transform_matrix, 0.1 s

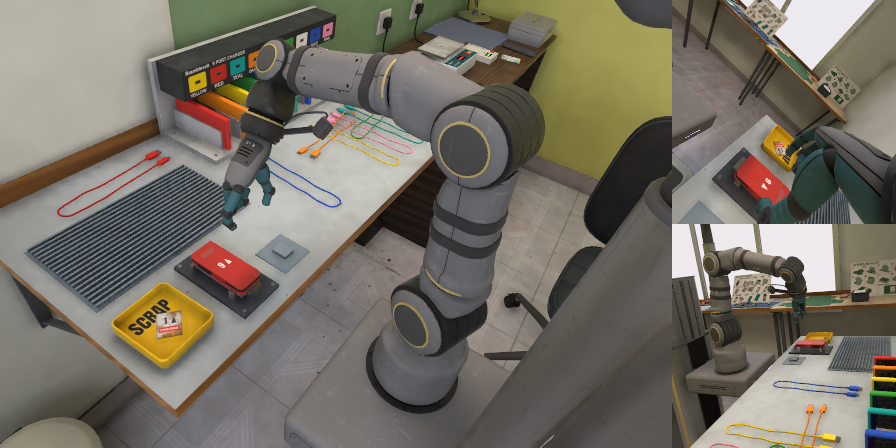R 358 46 135, -8 0 -100, 0 100 0, 40, tips 13 3 98, 12 75 99, 5 36 62. Base. Camera 10 416 586, 35 -65 -67, -82 -56 11
matrix: -0.997 0.001 -0.081 0.358 0.002 1.000 -0.004 0.046 0.081 -0.004 -0.997 0.135; gripper: 0.040; thumb: 0.013 0.003 0.098; index: 0.012 0.075 0.099; middle: 0.005 0.036 0.062
base: 0.000 0.000 0.000

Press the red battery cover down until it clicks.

matrix: -0.996 0.000 -0.085 0.357 0.000 1.000 -0.003 0.046 0.085 -0.003 -0.996 0.137; index: 0.013 0.075 0.099; middle: 0.005 0.037 0.062
